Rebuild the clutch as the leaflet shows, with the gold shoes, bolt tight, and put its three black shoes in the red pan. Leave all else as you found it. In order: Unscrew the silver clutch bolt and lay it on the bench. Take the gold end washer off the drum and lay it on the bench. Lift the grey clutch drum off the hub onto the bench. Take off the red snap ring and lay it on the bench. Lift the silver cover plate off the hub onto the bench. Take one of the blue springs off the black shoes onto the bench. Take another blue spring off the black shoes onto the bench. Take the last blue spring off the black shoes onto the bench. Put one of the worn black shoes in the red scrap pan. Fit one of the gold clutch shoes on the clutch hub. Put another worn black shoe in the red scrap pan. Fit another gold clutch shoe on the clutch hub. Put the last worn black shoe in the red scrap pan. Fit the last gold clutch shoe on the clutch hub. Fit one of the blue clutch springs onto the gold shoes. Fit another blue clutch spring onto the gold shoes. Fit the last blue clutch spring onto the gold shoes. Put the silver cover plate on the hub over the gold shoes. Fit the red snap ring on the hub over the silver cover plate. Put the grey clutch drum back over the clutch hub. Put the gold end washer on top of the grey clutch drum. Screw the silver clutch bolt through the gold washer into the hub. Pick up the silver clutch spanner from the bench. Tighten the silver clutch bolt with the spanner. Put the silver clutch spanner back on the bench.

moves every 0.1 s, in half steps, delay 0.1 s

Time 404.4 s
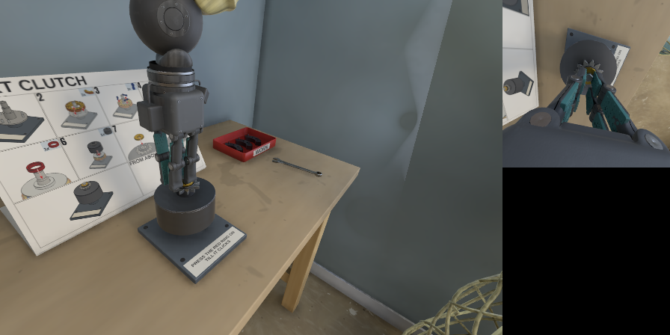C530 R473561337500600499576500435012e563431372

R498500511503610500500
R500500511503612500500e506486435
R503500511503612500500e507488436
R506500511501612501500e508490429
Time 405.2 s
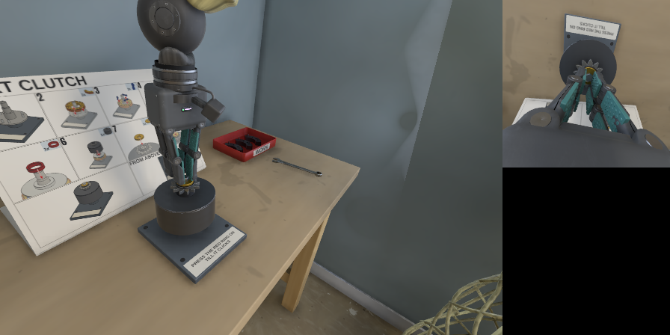C530 R473561342499600499420499439012e565426344

R513498501503600500500
R508498500501560499500
R503498500501522499500
hold
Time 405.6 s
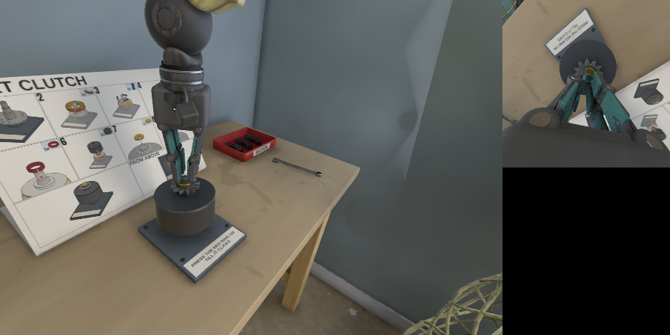C530 R475561342499600500400499502012e567426330

hold
R503498500500500500518
hold
hold
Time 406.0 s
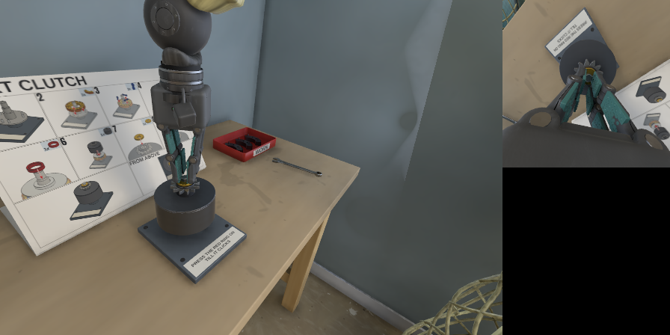C530 R475561342500600500400500503012e567426329

hold
R500498500
R500482500
R503468503
